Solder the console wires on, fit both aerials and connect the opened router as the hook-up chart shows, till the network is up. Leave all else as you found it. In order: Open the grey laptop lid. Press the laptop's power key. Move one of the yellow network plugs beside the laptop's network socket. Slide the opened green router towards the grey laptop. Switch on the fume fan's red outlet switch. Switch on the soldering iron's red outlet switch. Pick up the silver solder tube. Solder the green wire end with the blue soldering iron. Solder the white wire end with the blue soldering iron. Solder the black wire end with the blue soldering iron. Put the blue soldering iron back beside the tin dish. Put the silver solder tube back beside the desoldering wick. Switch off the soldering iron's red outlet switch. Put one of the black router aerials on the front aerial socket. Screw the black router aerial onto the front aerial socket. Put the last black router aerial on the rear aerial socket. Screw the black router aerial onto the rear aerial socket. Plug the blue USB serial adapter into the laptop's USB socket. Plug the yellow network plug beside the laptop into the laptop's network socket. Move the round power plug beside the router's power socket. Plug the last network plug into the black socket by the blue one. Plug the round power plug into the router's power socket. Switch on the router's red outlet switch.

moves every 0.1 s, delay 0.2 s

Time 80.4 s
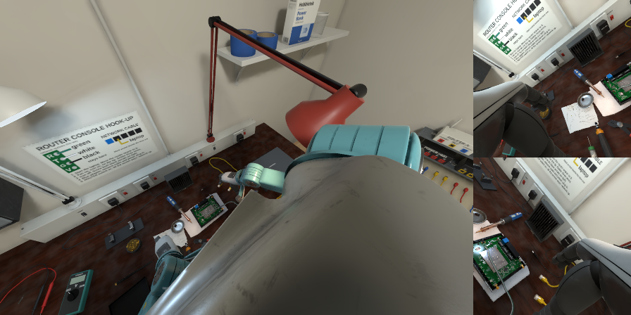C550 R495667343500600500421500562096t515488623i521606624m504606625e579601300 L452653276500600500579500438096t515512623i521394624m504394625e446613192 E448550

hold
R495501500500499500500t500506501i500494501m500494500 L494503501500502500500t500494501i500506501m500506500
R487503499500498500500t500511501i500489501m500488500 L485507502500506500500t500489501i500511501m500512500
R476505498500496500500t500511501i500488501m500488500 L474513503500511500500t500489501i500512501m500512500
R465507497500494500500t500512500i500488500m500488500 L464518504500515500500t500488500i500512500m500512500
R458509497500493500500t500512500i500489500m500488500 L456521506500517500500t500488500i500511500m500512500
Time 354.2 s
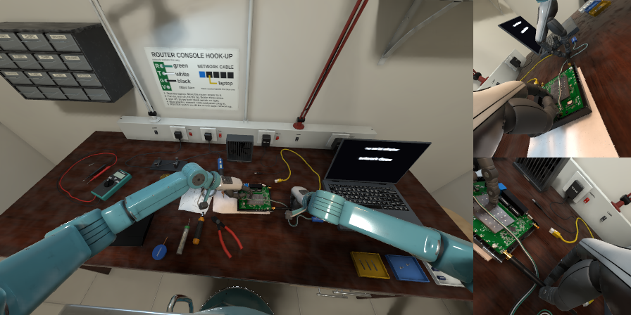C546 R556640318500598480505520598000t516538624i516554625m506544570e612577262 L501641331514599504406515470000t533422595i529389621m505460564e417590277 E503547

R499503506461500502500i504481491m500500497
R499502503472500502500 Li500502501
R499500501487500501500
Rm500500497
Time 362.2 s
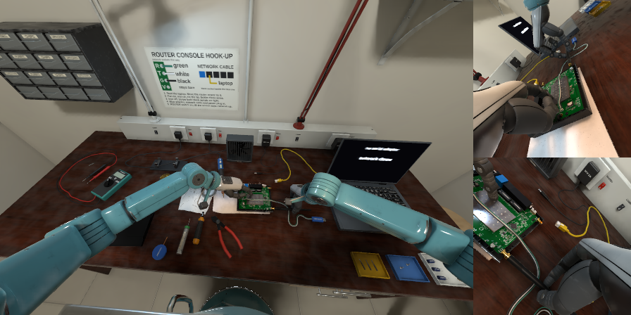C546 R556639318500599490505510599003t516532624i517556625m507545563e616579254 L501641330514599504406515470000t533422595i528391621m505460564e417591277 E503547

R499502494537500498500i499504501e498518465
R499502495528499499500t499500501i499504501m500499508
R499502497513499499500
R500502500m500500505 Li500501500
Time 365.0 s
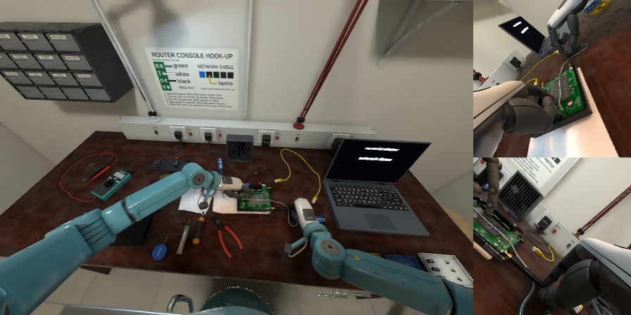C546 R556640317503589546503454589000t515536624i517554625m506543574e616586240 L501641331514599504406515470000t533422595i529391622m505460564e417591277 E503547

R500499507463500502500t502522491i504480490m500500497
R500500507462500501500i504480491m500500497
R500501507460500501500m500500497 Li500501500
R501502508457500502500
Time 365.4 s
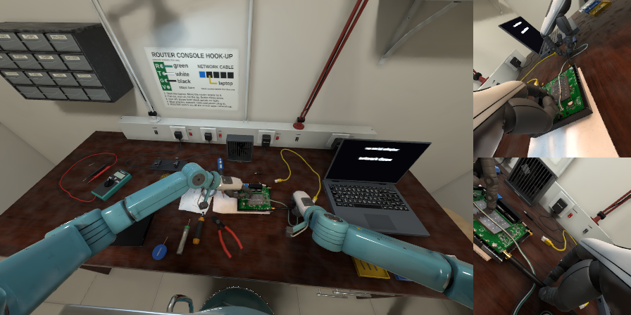C546 R556640318501600506504494600000t515536624i517553624m506543570e616580253 L501641331514599504406515470000t533422595i529391622m505460564e417591277 E503547

R500502508455500503500t502524490i503482492m500500497
R499502506458500502500
R499503504462500502500 Li499502501
R499502503475500502500t502521492i501484493m500500497
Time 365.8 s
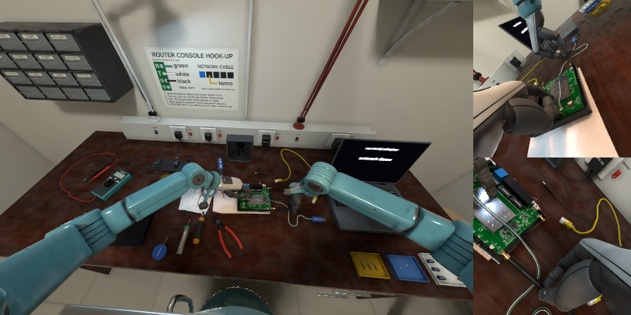C546 R556640319499585447504553585000t516536624i518551624m506543567e603577272 L501641331514599504406515470000t533422595i529390621m505460564e417591277 E503547

Rt503512495i500488494m500501498
Rt502494503i497506502m500500504 Li500503501
Rt502497502i495503501m500500510
R500501500t502501500i494500500m500500508 Li500503501
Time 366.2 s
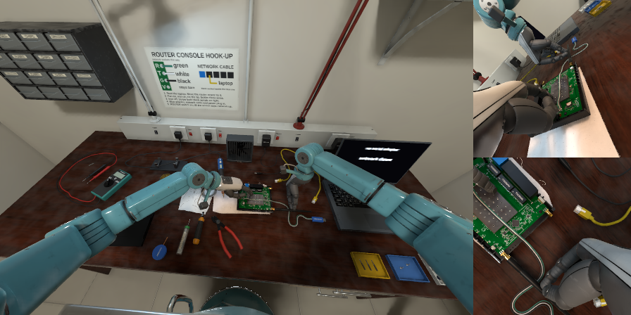C547 R556640319497566425502575566000t513543622i523547624m506544564e595576278 L501641330514599504406515470000t533422595i528389621m505460564e417590277 E503547

Rt502505499i498494498m500500503
Rt502507498i501493498m500500498 Li500504501
R499500499t502508498i501493497m500500497
Rt503509497i502491497m500500497
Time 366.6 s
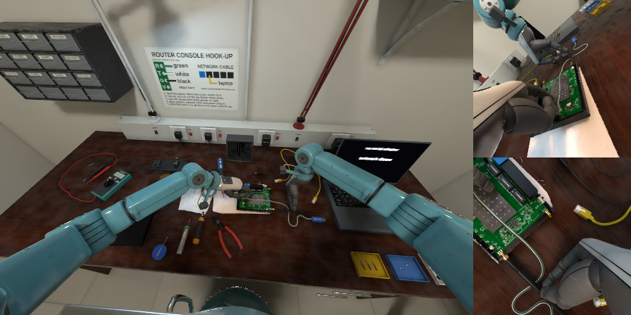C546 R556640319497566425503575566000t514540624i517551625m506544572e595576278 L501641330514599504406515470000t533422595i529390621m505460564e417591277 E503547

R500500500499500500500t503510497i502490496m500500497
Rt503509497i502491497m500500497 Li500504502
Rt502501499i500499499m500500497
Rm500501498
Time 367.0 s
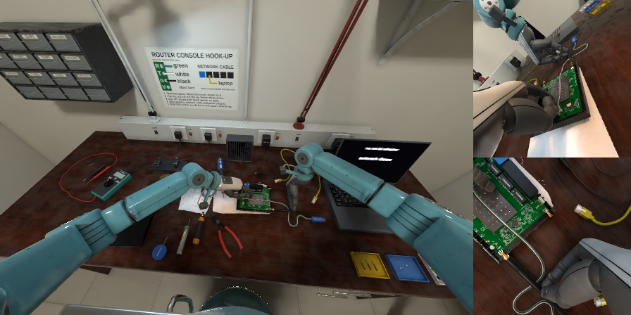C546 R556640319497566425503575566000t514541624i518550625m506544568e595576279 L501641331514599504406515470000t533422595i529390621m505460564e417591277 E503547

Rm500501500 Li500503501
Rm500500501 Li500503501
Ri500498500
Rm500500501 L500500500500500500500
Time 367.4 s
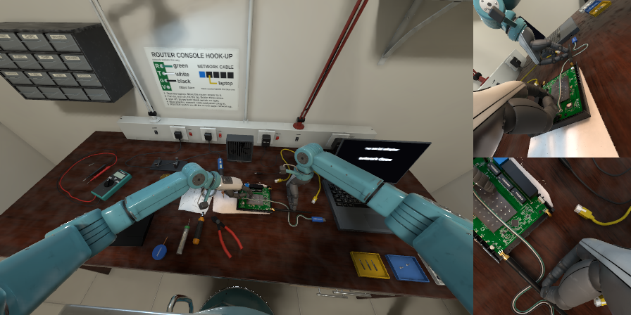C546 R556640319497566425503575566000t514540623i517551625m506544566e595576279 L501641331514599504406515469000t533422595i529390622m505460564e417591277 E503547

Rm500500501
hold
hold
Li500502501
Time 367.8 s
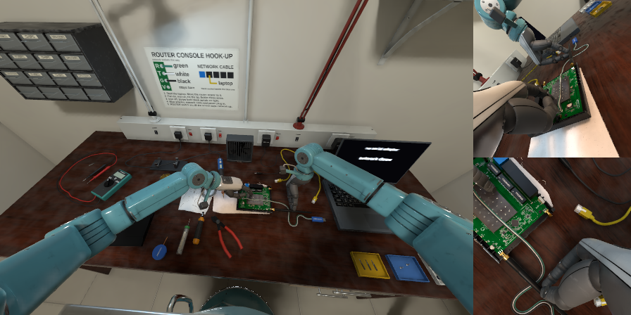C546 R556640319497566425503575566000t514540623i517551625m506544568e595576279 L501641331515599504406515469000t533422595i529391622m505460564e417591277 E503547

hold
hold
Li500502500
hold
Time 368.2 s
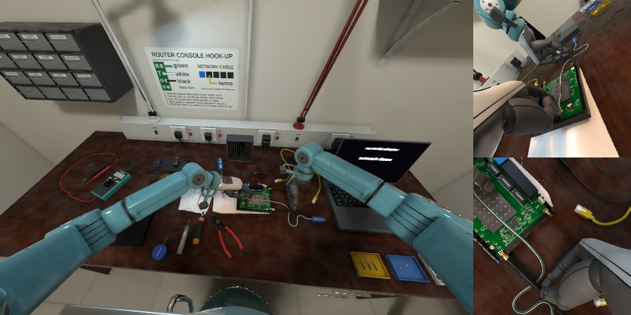C546 R556640319497566425503575566000t514540623i517551625m506544568e595576279 L501641331515599504406515469000t533422595i529391622m505460564e417591277 E503547

Li500501500
hold
hold
hold
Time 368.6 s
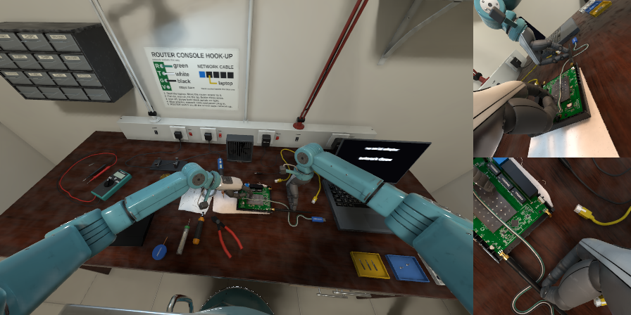C546 R556640319497566425503575566000t514540623i517551625m506544568e595576279 L501641331514599504406515469000t533422595i529391621m505460564e417591277 E503547

hold
hold
hold
Li500501501
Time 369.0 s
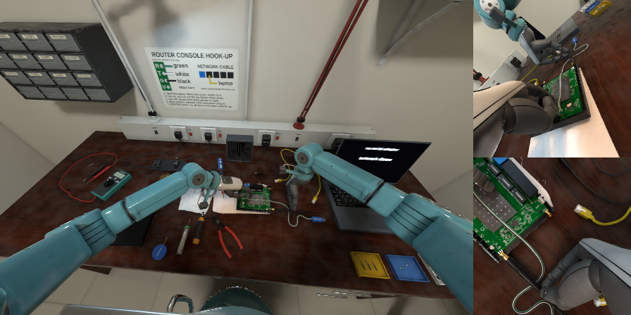C546 R556640319497566425503575566000t514540623i517551625m506544568e595576279 L501641331514599504406515469000t533422595i529390621m505460564e417591277 E503547

hold
Ri500498499
hold
Li500501500
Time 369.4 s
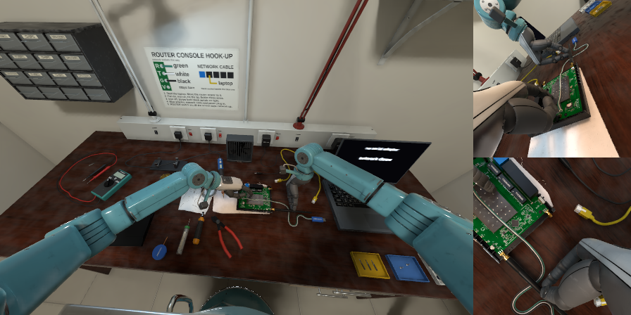C546 R556640319497566425503575566000t514540623i517551625m506544568e595576279 L501641331514599504406515469000t533422595i529390622m505460564e417591277 E503547

hold
hold
hold
hold
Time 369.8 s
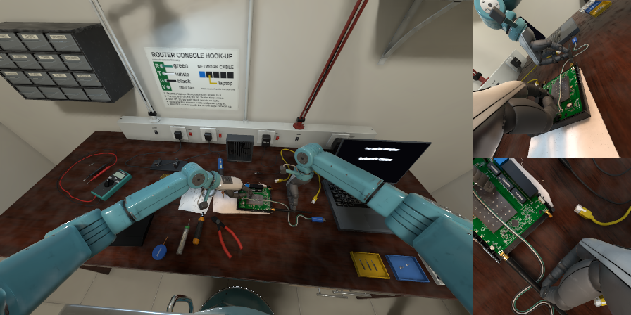C546 R556640319497566425503575566000t514540623i517551625m506544568e595576279 L501641331515599504406515469000t533422595i529390621m505460564e417591277 E503547

hold
hold
hold
hold
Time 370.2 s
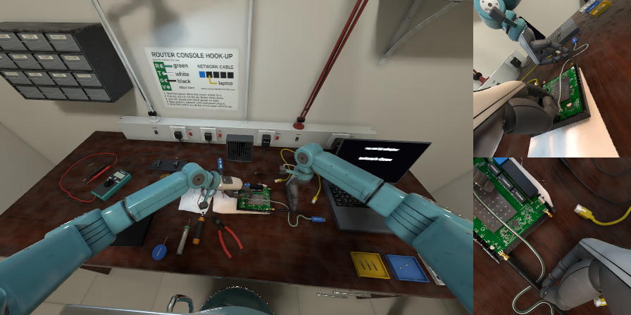C546 R556640319497566425503575566000t514540623i517551625m506544568e595576279 L501641331514599504406515469000t533422595i529390621m505460564e417591277 E503547

hold
hold
hold
hold
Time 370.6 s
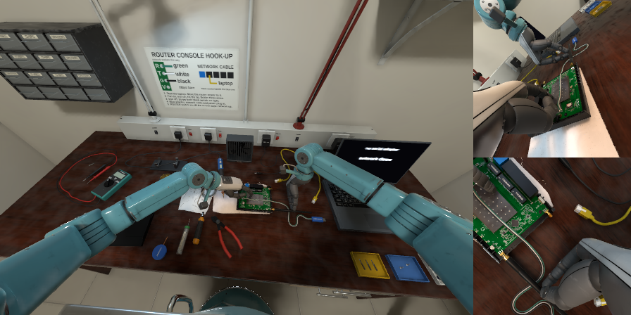C546 R556640319497566425503575566000t514540623i517551625m506544568e595576279 L501641331514599504406515469000t533422595i529390621m505460564e417591277 E503547

hold
hold
hold
hold
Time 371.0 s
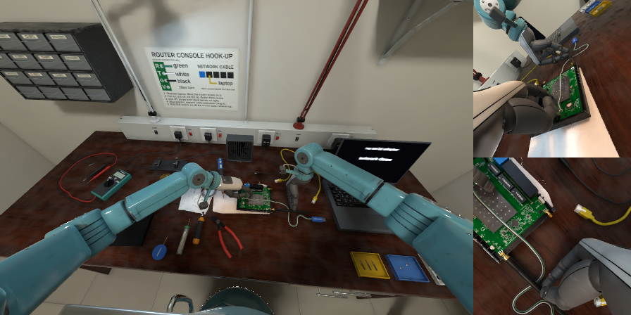C546 R556640319497566425503575566000t514540623i517551625m506544568e595576279 L501641331514599504406515469000t533422595i529390621m505460564e417591277 E503547

hold
hold
hold
hold
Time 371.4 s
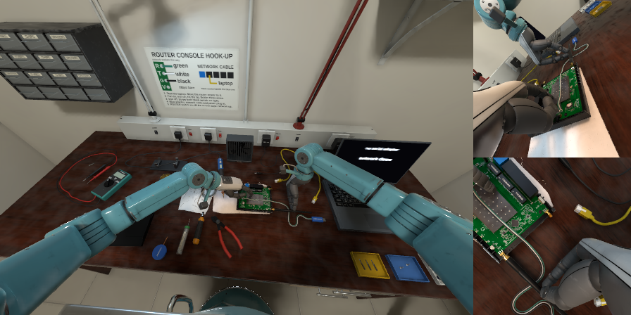C546 R556640319497566425503575566000t514540623i517551625m506544568e595576279 L501641331514599504406515469000t533422595i529390621m505460564e417591277 E503547

R500493505t501501500i500499500m500500501
R500486509502500500500t501496501i499506501m500500503
R500481506508501499500t501490501i499512501m500500505
R500481499516501499500t501488501i499514500m500500505 L500499500
